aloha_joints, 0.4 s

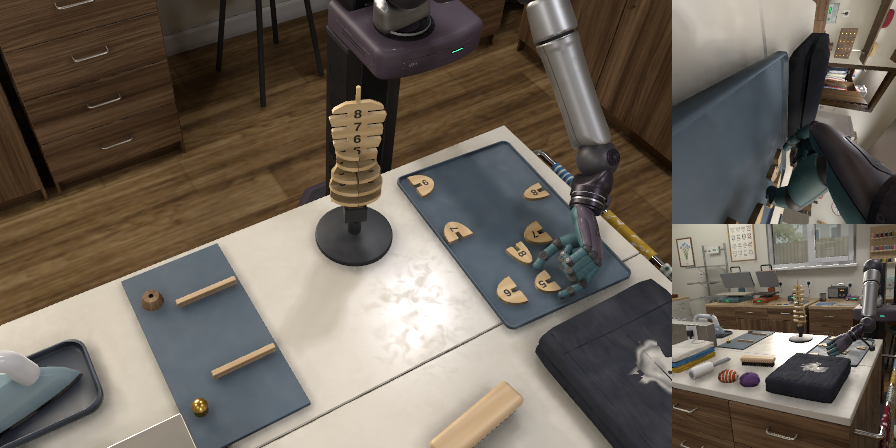R joints -10 63 -3 72 90 -45 -118, 726 -85 900, -1 -81 -59, 100 -1 0, 38, tips 15 10 124, 15 83 125, 7 44 74, -10 40 66, -21 39 60. Torso joints 713. Base. Camera 1223 -823 1950, -57 32 -75, 48 88 1
[-0.169, 1.107, -0.059, 1.262, 1.566, -0.786, -2.062, 0.39, 0.015, 0.010, 0.124, 0.015, 0.083, 0.125, 0.007, 0.044, 0.074, -0.010, 0.040, 0.066, -0.021, 0.039, 0.060, 0.713, 0.000, 0.000, 0.000]

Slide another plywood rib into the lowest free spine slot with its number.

[-0.171, 1.125, -0.063, 1.258, 1.550, -0.778, -2.044, 0.39, 0.014, 0.011, 0.124, 0.015, 0.083, 0.125, 0.006, 0.044, 0.074, -0.010, 0.040, 0.065, -0.022, 0.039, 0.060, 0.713, 0.000, 0.000, 0.000]
